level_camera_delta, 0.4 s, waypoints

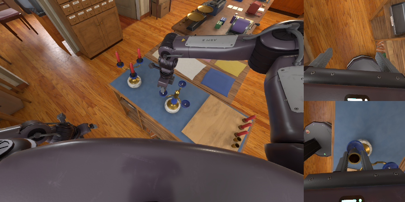R 73 541 385, 0 100 0, 42 1 91, 29. L -376 619 143, -16 95 26, 86 1 51, 110. Base. Camera 1541, 0 88 48, 100 0 0

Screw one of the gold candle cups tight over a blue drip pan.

R502503500501500500494 L500500500 B500500500
